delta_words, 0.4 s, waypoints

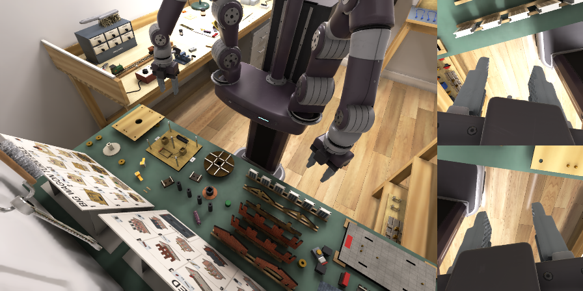R -207 561 773, -1 100 -1, -96 -1 28, 50. L 313 564 367, 0 100 1, -49 -1 87, 49. Base. Camera 1508, 1 77 64, 100 -1 0

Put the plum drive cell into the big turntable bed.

R left 2 down 1 tipaway 0 L left 2 tipaway 0 B537430530
